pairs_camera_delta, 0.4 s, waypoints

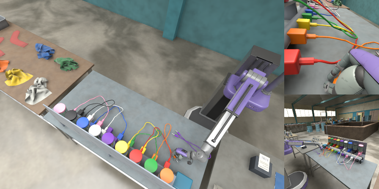R 250 505 1242, -46 72 52, -56 -69 46, 0, tips 16 39 122, 17 58 121, 6 37 86, -9 31 79, -18 33 70. Base. Camera 1309, 6 -56 -83

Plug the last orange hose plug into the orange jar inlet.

position x=+33 y=-11 z=+10 rotation rx=+1.7 ry=-7.8 rz=-13.6 thumb thumb_x=-1 thumb_y=+0 thumb_z=+0 index index_x=-1 index_y=+6 index_z=+1 middle middle_x=+0 middle_y=+0 middle_z=+0 ring ring_x=+0 ring_y=+0 ring_z=+0 little little_x=+1 little_y=-1 little_z=+0 | base forward=+0 left=+0 turn_left=+0.0
